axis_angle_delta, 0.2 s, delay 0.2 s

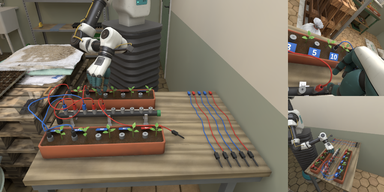R 397 -499 173, 4 -7 -100, 43 -90 9, 9, tips 15 30 124, 15 64 126, 6 44 75, -10 40 66, -21 39 60. Base. Camera 1029 -829 586, -63 56 -53, 66 75 1

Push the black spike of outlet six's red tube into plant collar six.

position: 0.0 0.0 0.0; gripper: 0.9; thumb: 0.0 0.0 0.0; index: 0.0 0.0 0.0; middle: 0.0 0.0 0.0; ring: 0.0 0.0 -0.1; little: 0.0 0.0 0.0
base: 0.0 0.0 7.0
